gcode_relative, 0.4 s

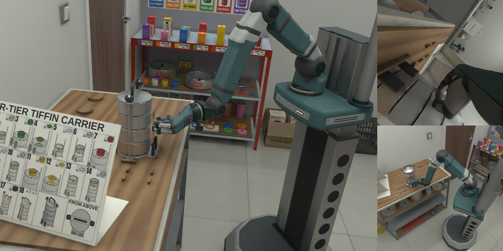R 708 49 1032, 86 -50 -13, 50 87 -3, 0, tips 17 35 106, 19 54 108, 6 44 64. Base. Camera 1079 1163 1620, -37 -82 -45, -92 38 6

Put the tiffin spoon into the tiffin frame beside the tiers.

G91 G1 X-2.7 Y0.5 Z-21.0 A-1.0 B-2.6 C0.1 S0.0
